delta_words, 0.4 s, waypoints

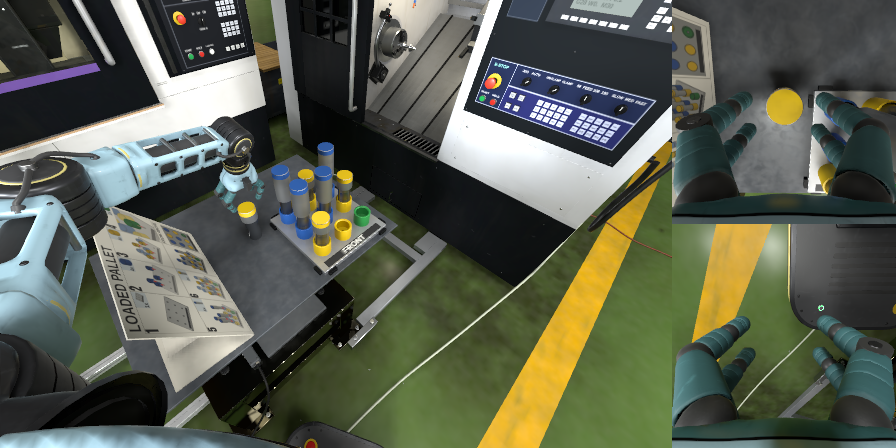R 235 1000 -115, 0 100 0, -96 0 30, 63, tips 19 -40 131, 19 40 131, -19 40 131, -19 -40 131. L -260 519 552, -20 96 21, 73 0 68, 60, tips 18 38 131, 19 -38 131, -19 -38 131, -19 38 131. Base. Head 17 49. Camera 1509, 0 75 66, 100 0 0

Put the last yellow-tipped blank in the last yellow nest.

R right 0 tipaway 0 open 1t500501500i500500500m500500500r500500500 L left 1 down 63 away 2 tipaway 1 open 1t500501500i500499500m500500500r500500500 B500500500
